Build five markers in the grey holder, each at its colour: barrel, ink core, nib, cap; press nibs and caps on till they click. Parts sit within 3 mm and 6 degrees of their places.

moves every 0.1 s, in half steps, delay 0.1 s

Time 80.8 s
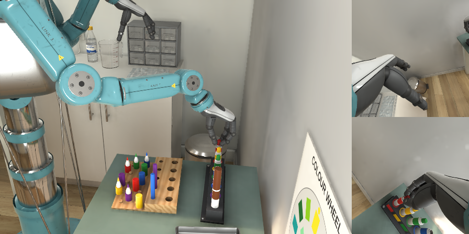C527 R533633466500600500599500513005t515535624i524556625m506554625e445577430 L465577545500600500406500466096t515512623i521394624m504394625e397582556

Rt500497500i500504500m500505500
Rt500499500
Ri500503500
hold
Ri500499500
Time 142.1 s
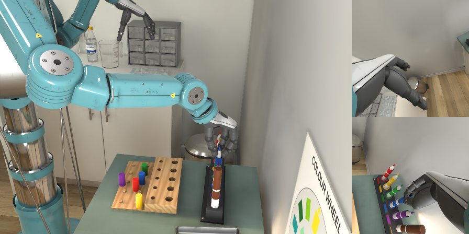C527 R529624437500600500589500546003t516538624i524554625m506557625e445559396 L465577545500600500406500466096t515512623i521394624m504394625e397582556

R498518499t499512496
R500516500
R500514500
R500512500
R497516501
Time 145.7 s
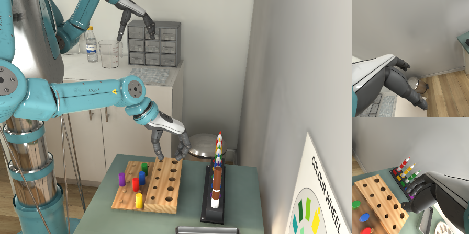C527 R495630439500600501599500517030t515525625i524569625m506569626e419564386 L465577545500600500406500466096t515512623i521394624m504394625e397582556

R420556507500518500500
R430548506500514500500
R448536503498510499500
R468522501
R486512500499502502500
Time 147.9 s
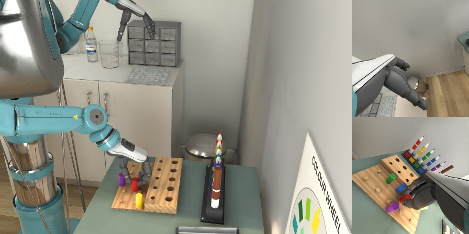C527 R473651441500600500600500501012t515533625i524560626m506560626e398575396 L465577545500600500406500466096t515512623i521394624m504394625e397582556

R501488498t502519493i498491497m500490496
R503468499
R513448506i499490497
R531430515500498500500t501517494e533486481
R550424522e552492488
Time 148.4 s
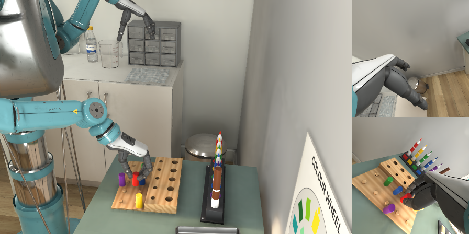C527 R474645441500600500600500501010t516536624i523561625m506560625e399573394 L465577545500600500406500466096t515512623i521394624m504394625e397582556

R566432527e563502504
R577442532e571510519
R582450535500498500500
R585456537
R587460538
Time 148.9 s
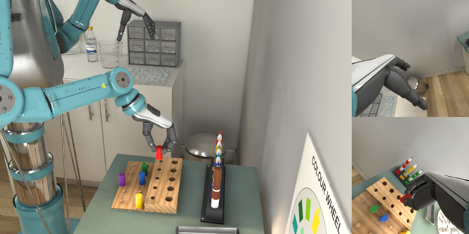C527 R492628448500600500600500502009t516536624i524560625m507560625e416574396 L465577545500600500406500466096t515512623i521394624m504394625e397582556

R587464538
R589466539501498498500
R589466539
R589466539500498500500
R584470536
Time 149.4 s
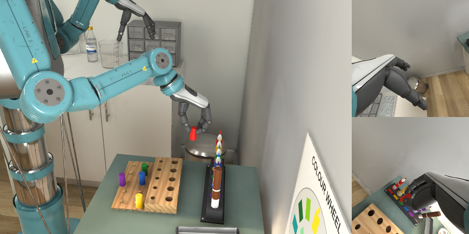C527 R518617460500600500600500503009t516536624i524560625m507560625e440575413 L465577545500600500406500466096t515512623i521394624m504394625e397582556

R574478532
R556490523
R532506513
R511514505
hold
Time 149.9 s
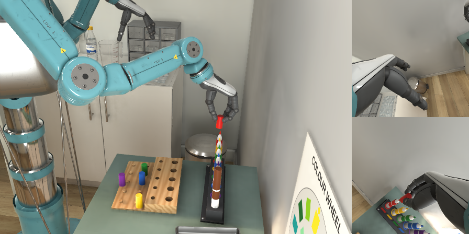C527 R533614466499600500600501504009t516536624i524560625m507560625e449572422 L465577545500600500406500466096t515512623i521394624m504394625e397582556

R500504500
hold
R500500500
R498504499502500497500
R498512499506500490500
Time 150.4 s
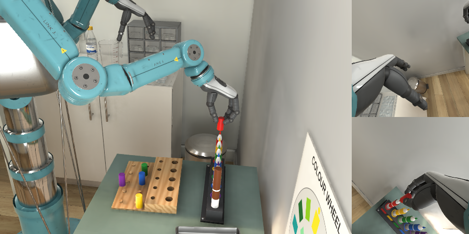C527 R533615466500600500600500504009t516536624i524560625m507560625e449572423 L465577545500600500406500466096t515512623i521394624m504394625e397582556

R498516499506500490500
R499518497
R500520500501500498500
R500524500
R500524500
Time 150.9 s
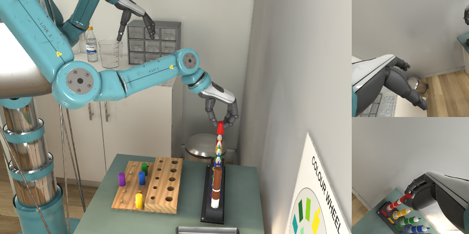C527 R533619466505600503600494504009t516536624i524560625m507560625e446574422 L465577545500600500406500466096t515512623i521394624m504394625e397582556

R500522500
R497522501
R497522501
R497524498
R495532497
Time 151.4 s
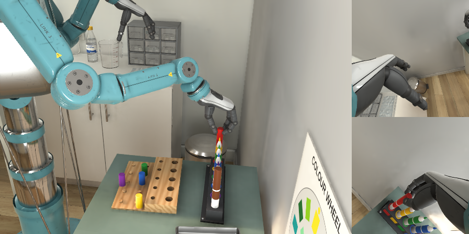C527 R533625466506600504600493504009t516536624i524560625m506560625e445575423 L465576545500600500406500466096t515512623i521394624m504394625e397582556

R494532498
R494532498
hold
hold
hold
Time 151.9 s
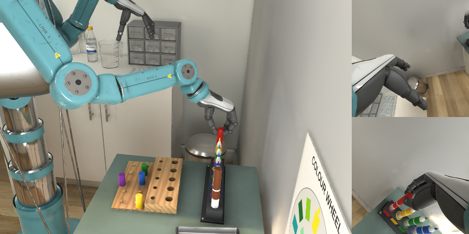C527 R533625467508600504600492504009t516536623i524560625m506560624e445575423 L464577545500600500406500466096t515512623i521394624m504394625e397582556

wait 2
R495512497t501509497i499496498m500495498
R497498498t501500500i500499500m500499500
R501496498t500499500i500501500m500501500
Rt500499500i500501500m500502500
Rt500499500i500502500m500502500
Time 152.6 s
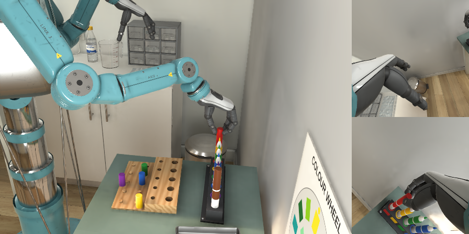C527 R533624466506600503600494504012t516534624i525561625m507561625e445575423 L465577545500600500406500466096t515512623i521394624m504394625e397582556

Rt500498500i500503500m500503500
R500500500
R500496500t500498500
R498478499500498500500t500494500i500505500m500505500e506492487
R494460498t500493500
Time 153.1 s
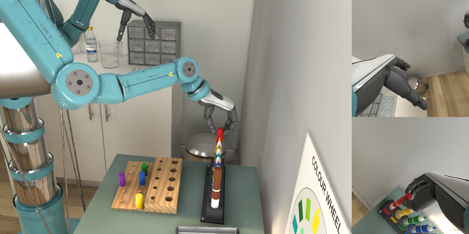C527 R533624466505600503600494504018t516532624i525564625m507564625e445575423 L465577545500600500406500466096t515512623i521394624m504394625e397582556

R480450494500498500500i499504500
R460452489499496502500m500502500
R439472481499494502500
R421498476499492502500
R413520473498492503500
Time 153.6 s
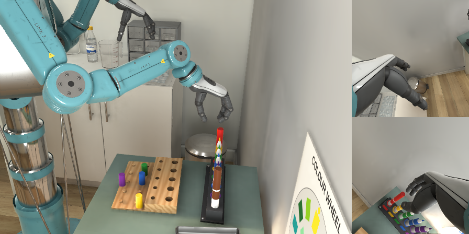C527 R525613464505600503600495507029t516525624i524569625m507569625e442574414 L465577545500600500406500466096t515512623i521394624m504394625e397582556

R410532474498492503500
R412542475498492503500
R414546475499492502500
R416550476499492502500e438488452
R416552476498490503500e441484456
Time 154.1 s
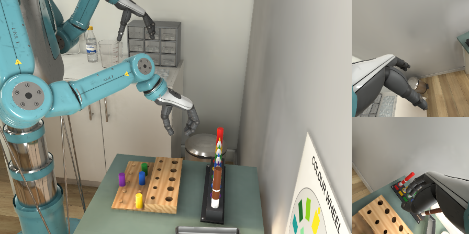C527 R499623456503600502599496515029t516525624i524569625m507569625e421574397 L465577545500600500406500466096t515512623i521394624m504394625e397582556

R416552476498490503500e438486463
R416552476499492502500e436486469
R416552476499492502500
R419552475498492503500
R427546478499494502500
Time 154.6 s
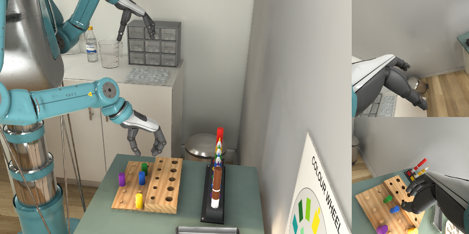C527 R476637450501600501597499524029t516525624i524569625m507569625e404570389 L465577545500600500406500466096t515512623i521394624m504394625e397582556

R436540481499496502500
R452528486
R470518491499498502500
R486510496
hold
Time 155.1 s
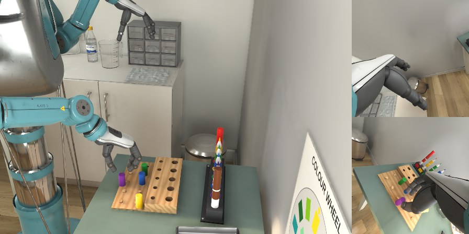C527 R463645446500600500596500527029t516525624i524569625m507569625e396568388 L465577545500600500406500466096t515512623i521394624m504394625e397582556

hold
hold
R499514502
R499528502
R500530500
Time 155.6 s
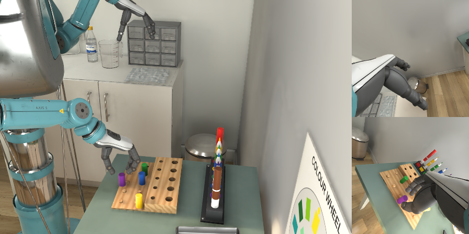C527 R462647446500600500596500527029t516525624i524569625m507569625e395569389 L465577545500600500406500466096t515512623i521394624m504394625e397582556

R501522498
R500512500
hold
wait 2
Rt500504500i500495500m500495500
Rt500510500i500490500m500490500
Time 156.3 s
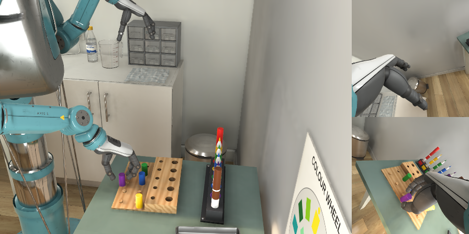C527 R462651446500600500596500527029t516525624i524569625m507569625e395571391 L465577545500600500406500466096t515512623i521394624m504394625e397582556

Rt500511500i500489500m500489500
Rt500501500i500499500m500499500
Rt500507498i499497499m500498499
Rt501515495i499494498m499495497
Rt502519493i499491497m499491496
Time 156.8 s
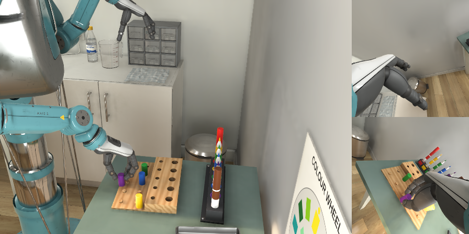C527 R462651446500600500596500527014t515532624i524562625m507562625e395571391 L465577545500600500406500466096t515512623i521394624m504394625e397582556

Rt502516494
R503488499t502516494i498490496m500490496
R506468499t501515495
R519448496i498491497
R541434488
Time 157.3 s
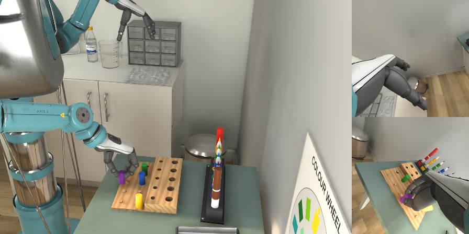C527 R463647446500600500596500527009t516536623i524560625m506560625e396568388 L465577545500600500406500466096t515512623i521394624m504394625e397582556

R563432483e562464461
R578438478502498501500
R584448475
R590454474
R591458472
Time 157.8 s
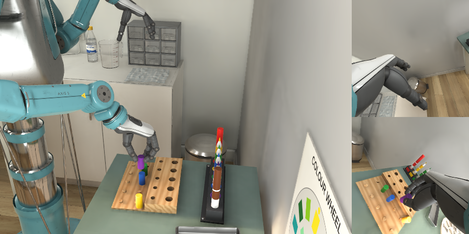C527 R482631440499600500596500528009t516535623i524559625m506560625e415559380 L465577545500600500406500466096t515512623i521394624m504394625e397582556

R593460473501498498500
R593462473
R593464473
R593464473498498499500
R594462471
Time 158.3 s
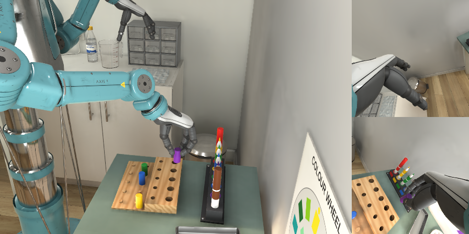C527 R504621433500600501596500529009t516535623i524559625m506560625e428553380 L465577545500600500406500466096t515512623i521394624m504394625e397582556

R587466474
R579474476
R558488482
R534506491500500500500
R514514497
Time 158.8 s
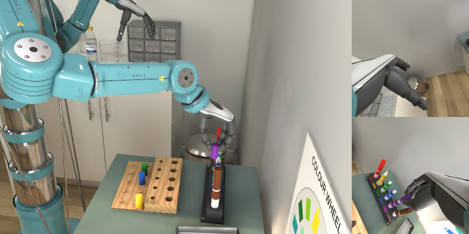C527 R526614427500600500596500530009t516535623i524559625m506560625e440552386 L465577545500600500406500466096t515512623i521394624m504394625e397582556

hold
hold
hold
R498508499500500493500
R496514500499500487500
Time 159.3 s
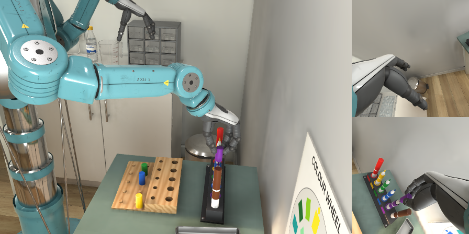C527 R528616427501600500596499530009t516535623i524559625m506560625e440554387 L465577545500600500406500466096t515512623i521394624m504394625e397582556

R496518502499500490500
R499518502
R500522500
R500524500
R500524500
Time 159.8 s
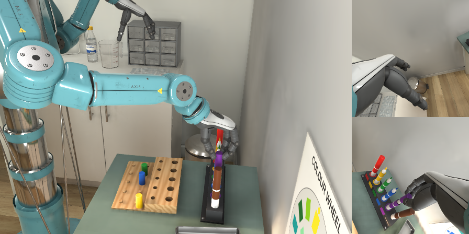C527 R528620427506600500595494530009t516535623i524559625m506560625e439556388 L465577545500600500406500466096t515512623i521394624m504394625e397582556

R500522500
R497522501
R497522501
R496528500
R494534498
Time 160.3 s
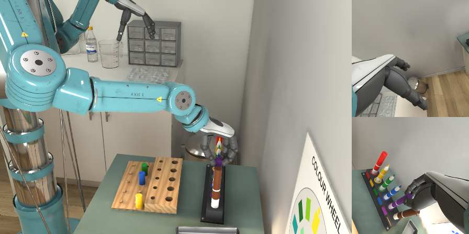C527 R528625427507600500595493530009t516536623i524559625m506560624e439558390 L465576545500600500406500466096t515512623i521394624m504394625e397582556

R492534497498500503500
R492532497
hold
hold
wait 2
R494514498t501510497i499495499m500495499
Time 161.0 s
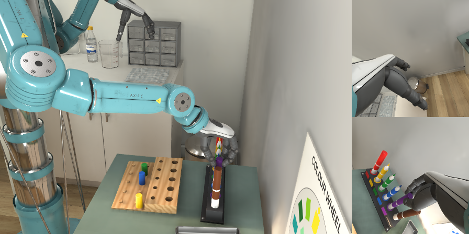C527 R528625427508600500595492530009t515536623i524559625m506560624e439559390 L464577545500600500406500466096t515512623i521394624m504394625e397582556

R497498498t500502500i500499500m500499500
R499498497t500499500i500501500m500501500
Rt500499500i500501500
Rt500498499i500502499m500502499
Rt500498500i500502500m500502500
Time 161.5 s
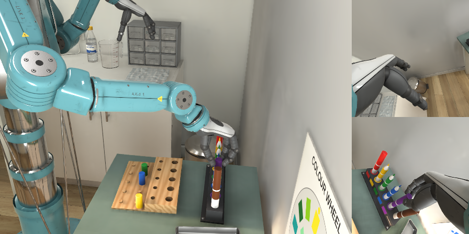C527 R528624427506600499595494530013t515534624i524561625m506562625e439558390 L465577545500600500406500466096t515512623i521394624m504394625e397582556

Rt500498500i500502500m500502500
Rm500502500
Ri500501500m500501500
Rt500498500i500502500m500501500
R500496500t500495501i500504501m500503501
R500480500500496500500t500493501i500505501m500505501
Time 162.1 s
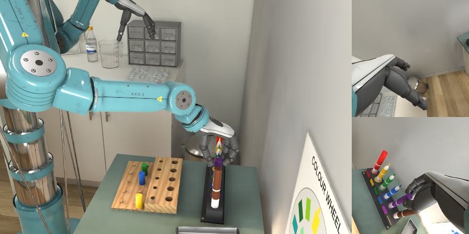C527 R527624427506600499595494530018t515531623i524564625m506565624e439558390 L465577545500600500406500466096t515512623i521394624m504394625e397582556

R496460502500492500500
R485448509499488502500
R467450519501484503500
R448474531501478503500
R434504541499474502500
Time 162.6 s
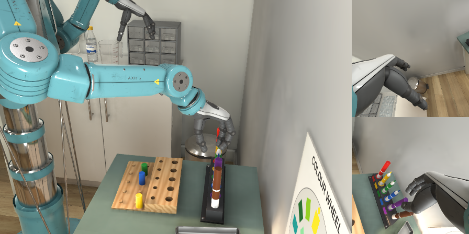C527 R523614430506600500592495539029t515525624i524569626m506569625e438552384 L465577545500600500406500466096t515512623i521394624m504394625e397582556

R428528547499470502500
R427544549501468503500
R428552547500468504500
R429556545500468504500
R430558543501468503500
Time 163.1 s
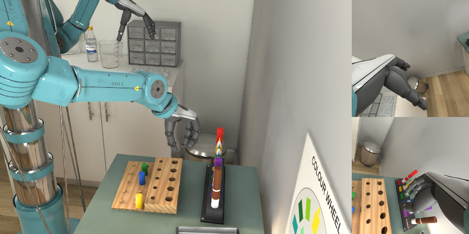C527 R503623442503600500577497564029t515525624i524569626m506569625e433551381 L465577545500600500406500466096t515512623i521394624m504394625e397582556

R433560543501468503500
R433560543501468503500
R433558543501470503500
R439550537499476502500
R448542534499482502500
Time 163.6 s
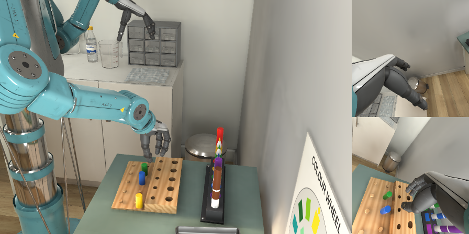C527 R485639454501600501556499583029t515525624i524569626m506569625e431557384 L465577545500600500406500466096t515512623i521394624m504394625e397582556

R463532524499490502500
R477522514499494502500
R489510507
R496502502
hold
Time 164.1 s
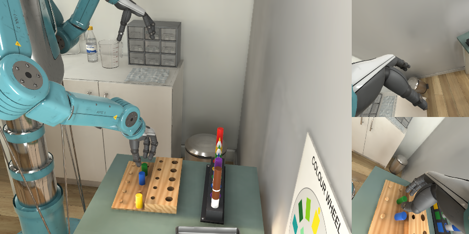C527 R478645458500600500549500587029t515525624i524569626m506569625e429562387 L465577545500600500406500466096t515512623i521394624m504394625e397582556

hold
R500512500
R500524500
R502526501
R502520501
R501512498
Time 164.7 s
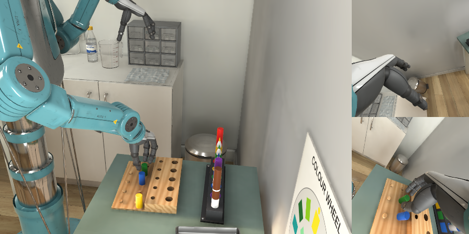C527 R478650458500600500549500587029t515525624i524569626m506569625e429564389 L465577545500600500406500466096t515512623i521394624m504394625e397582556

hold
R500500500
hold
Rt500503500i500496500m500497500
Rt500509500i500490500m500491500
R498500499t500507500i500495500m500493500
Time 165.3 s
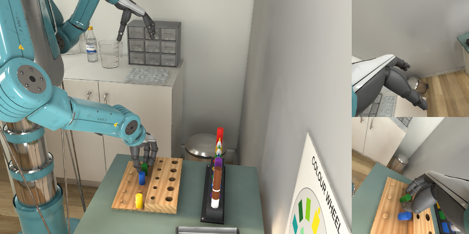C527 R478651458500600500549500587026t515526624i524567626m506568625e429564390 L465577545500600500406500466096t515512623i521394624m504394625e397582556

Rt500507499i499496499m500497499
Rt500501500i500496500m500498500
Rt500503500i500495500m500495500
Rt500498500m500495500
Rt500502499m500499499
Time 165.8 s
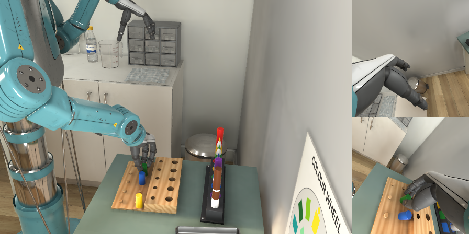C527 R478650458500600500549500587013t515532625i524559626m507561626e429564389 L465577545500600500406500466096t515512623i521394624m504394625e397582556

Rt501511497i499495498m500497498
Rt502519494i498492497m499494497
R501498498t502521493i498491496m499491496
R504480498500502500500
R511458497500506500500i498489496m500490496
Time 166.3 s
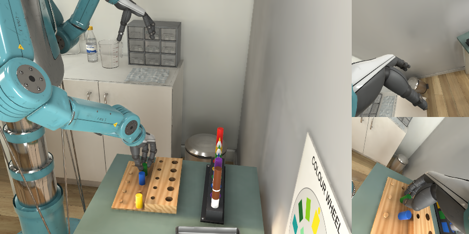C527 R478649458500600500550500587009t515535624i524557625m506560625e429563389 L465577545500600500406500466096t515512623i521394624m504394625e397582556

R530442493502512501500
R554432489502516501500
R572434486500520500500
R581440485500522500500
R584446482500524500500
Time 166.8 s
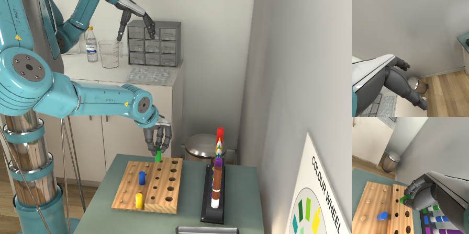C527 R493632455500600500563500578009t515534624i524556625m506560625e433558386 L465577545500600500406500466096t515512623i521394624m504394625e397582556

R585450481500524500500
R585452481500524500500
R587452482500522500500
R587452482500522500500
R584454482499522497500
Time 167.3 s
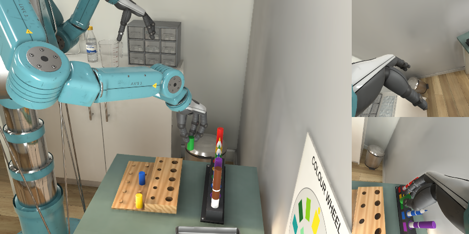C527 R516619450499600500578500563009t515534624i524556625m506560625e442556391 L465577545500600500406500466096t515512623i521394624m504394625e397582556

R576460484499518497500
R566472485500514500500
R543492492500508500500
R522510495
hold
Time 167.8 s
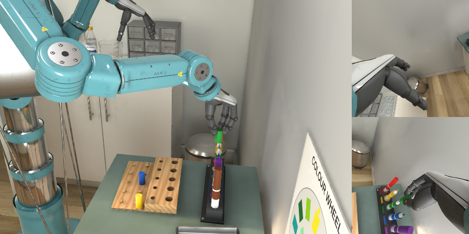C527 R530614447500600501584500554009t515534624i524556625m506560625e449557397 L465577545500600500406500466096t515512623i521394624m504394625e397582556

hold
R500500500
hold
R500502500
R499506502501502498500
R497512501504502498500
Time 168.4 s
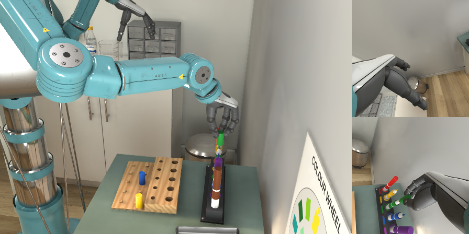C527 R531615446501600501585499553009t515534624i524556625m506560625e449557397 L465577545500600500406500466096t515512623i521394624m504394625e397582556

R498516499
R500520500
R500524500
R500524500
R500524500
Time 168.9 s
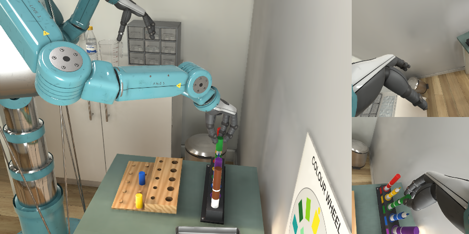C527 R530620446501600502585498553009t515534624i524556625m506560625e448559398 L465577545500600500406500466096t515512623i521394624m504394625e397582556

R500522500
R499522502
R497522501
R494528498
R495534497
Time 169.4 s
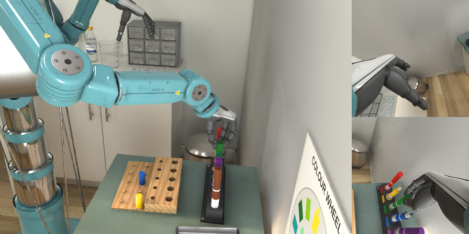C527 R531624447502600503585496553008t515535624i524556625m506560625e448561400 L464576545500600500406500466096t515512623i521394624m504394625e397582556

R493534496
hold
hold
hold
hold
R495514497t501510497i499495498m500495498
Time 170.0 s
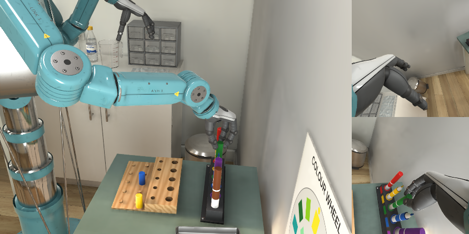C527 R531624447503600503585496553008t515535623i524556625m506559625e448561400 L464577545500600500406500466096t515512623i521394624m504394625e397582556

R498500496t500501500i500499500m500499500
R499498497t500499500i500501500m500501500
Rt500499500i500502500m500501500
Rt500499500i500502500m500502500
Rt500498500i500503500m500503500
